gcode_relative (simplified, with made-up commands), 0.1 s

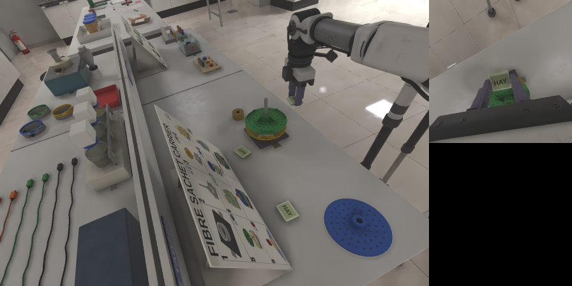R 542 -250 133, 0 -1 -100, 24 97 -1, 41. Base. Camera 955 234 563, -16 -70 -70, -92 37 -16

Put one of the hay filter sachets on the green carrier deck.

G91 G1 X13.0 Y-8.3 Z15.1 A0.0 B-0.1 C-5.1 S39.1
